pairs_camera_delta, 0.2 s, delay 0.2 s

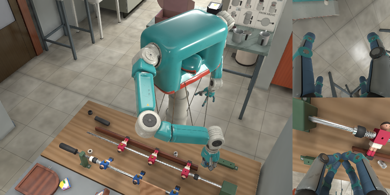R 292 316 1259, 2 71 70, -56 -57 60, 6, tips 0 -8 123, 9 0 123, 0 11 123, -10 0 122. L 451 2 2045, -19 49 85, -94 -35 -1, 126, tips 0 73 123, 73 0 123, 0 -73 123, -73 0 123. Base. Camera 2032, -1 -71 -70

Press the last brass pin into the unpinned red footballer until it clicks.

R: position x=-91 y=+10 z=-10 rotation rx=-0.3 ry=-19.8 rz=-19.0 grip=-6 thumb thumb_x=+0 thumb_y=+14 thumb_z=-8 index index_x=-19 index_y=+0 index_z=-12 middle middle_x=+0 middle_y=-20 middle_z=-12 ring ring_x=+18 ring_y=+0 ring_z=-12 | L: position x=+0 y=+0 z=+0
